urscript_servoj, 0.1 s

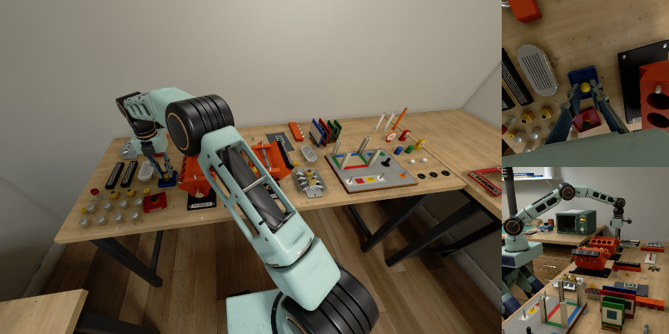R joints -31 55 10 55 -9 71 40, 558 380 846, -1 -1 -100, 0 -100 1, 22. Torso joints 254. Base. Camera 0 123 1393, 70 -11 -71, -15 -99 0
servoj([-0.5400, 0.9565, 0.1828, 0.9627, -0.1569, 1.2466, 0.6993])
rq_move(214)
set_torso([0.254])
set_base([0.000, 0.000, 0.0000])

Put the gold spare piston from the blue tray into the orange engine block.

servoj([-0.5400, 0.9517, 0.1831, 0.9596, -0.1561, 1.2541, 0.6988])
rq_move(228)
set_base([0.000, 0.000, 0.0001])
